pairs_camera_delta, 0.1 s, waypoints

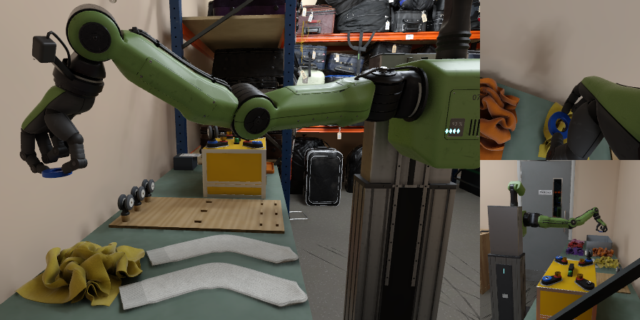R -281 25 457, 12 98 13, -94 7 34, 20, tips 17 22 107, 17 70 107, 6 44 63, -10 43 56. Base. Camera 391, 0 -98 -20

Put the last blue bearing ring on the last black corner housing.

position x=+0 y=+0 z=+1 rotation rx=+0.2 ry=+0.1 rz=-0.1 grip=-15 thumb thumb_x=+1 thumb_y=+7 thumb_z=-2 index index_x=+1 index_y=-5 index_z=-1 ring ring_x=+0 ring_y=+0 ring_z=+0 | base forward=-55 left=+0 turn_left=+0.0
